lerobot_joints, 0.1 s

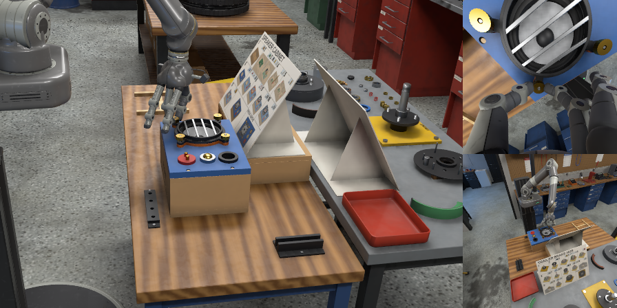R joints -60 49 -51 123 44 49 89, 462 107 979, -6 -6 -100, -67 -74 8, 17, tips 0 -23 175, 30 102 173, 0 17 177, -30 102 173. Torso joints 918. Base. Camera 168 -1448 1694, 26 84 -47, 96 -27 5
{"j1.pos": -60.5, "j2.pos": 48.6, "j3.pos": -51.3, "j4.pos": 123.4, "j5.pos": 43.6, "j6.pos": 48.9, "j7.pos": 89.3, "grip.pos": 11, "thumb_x.pos": 0.0, "thumb_y.pos": -23.1, "thumb_z.pos": 174.7, "index_x.pos": 30.3, "index_y.pos": 101.8, "index_z.pos": 173.4, "middle_x.pos": 0.0, "middle_y.pos": 16.8, "middle_z.pos": 177.5, "ring_x.pos": -30.3, "ring_y.pos": 102.0, "ring_z.pos": 173.2, "t1.pos": 918.1, "forward.pos": 0.0, "left.pos": 0.0, "turn_left.pos": 0.0}

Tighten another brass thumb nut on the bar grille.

{"j1.pos": -60.5, "j2.pos": 48.6, "j3.pos": -51.5, "j4.pos": 123.5, "j5.pos": 43.6, "j6.pos": 49.1, "j7.pos": 89.8, "grip.pos": 1, "thumb_x.pos": 0.0, "thumb_y.pos": 11.1, "thumb_z.pos": 157.0, "index_x.pos": 30.3, "index_y.pos": 98.3, "index_z.pos": 175.0, "middle_x.pos": 0.0, "middle_y.pos": -33.1, "middle_z.pos": 144.2, "ring_x.pos": -30.3, "ring_y.pos": 97.6, "ring_z.pos": 174.9, "t1.pos": 918.2, "forward.pos": 0.1, "left.pos": 0.0, "turn_left.pos": 0.0}
